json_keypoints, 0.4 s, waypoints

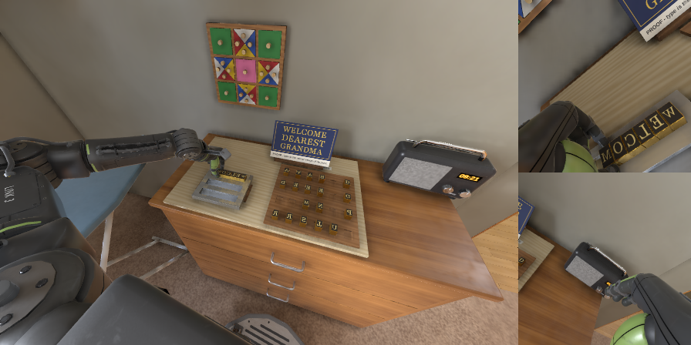R 436 -306 353, 0 0 -100, 100 0 0, 96, tips 15 -12 123, 21 106 124, 4 106 125, -13 107 122, -28 104 102. L 490 366 45, -1 0 -100, -99 -13 1, 11, tips 15 -30 124, 15 -66 125, 7 -45 63, -11 -43 56, -22 -42 51. Base. Head 24 45. Camera 96 33 534, 65 28 -71, 40 -92 0
{"right": {"points": [436.4, -305.9, 472.7, 378.1, -305.8, 352.9, 494.1, -305.9, 352.6], "thumb": [14.9, -12.0, 123.1], "index": [21.1, 105.6, 124.2], "middle": [3.9, 106.3, 125.3], "ring": [-12.6, 106.7, 121.6], "little": [-28.2, 104.4, 102.2]}, "left": {"points": [490.9, 366.1, 165.3, 474.9, 364.4, 45.4, 505.4, 368.3, 45.2], "thumb": [14.6, -29.5, 124.0], "index": [15.0, -65.6, 124.9], "middle": [6.9, -45.0, 63.0], "ring": [-10.6, -42.6, 55.8], "little": [-22.2, -41.9, 50.6]}, "base": [0.0, 0.0, 0.000], "head": [0.410, 0.784]}

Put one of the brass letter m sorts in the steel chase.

{"right": {"points": [436.3, -306.3, 472.7, 378.1, -306.0, 352.8, 494.1, -306.1, 352.6]}, "left": {"points": [490.7, 366.3, 169.3, 473.0, 364.0, 49.4, 507.2, 368.4, 49.2], "thumb": [14.6, -26.9, 124.0], "index": [15.0, -68.3, 124.8], "middle": [6.9, -44.6, 64.0], "ring": [-10.8, -42.8, 55.6], "little": [-21.8, -41.9, 50.5]}, "base": [0.1, -0.2, 0.000]}
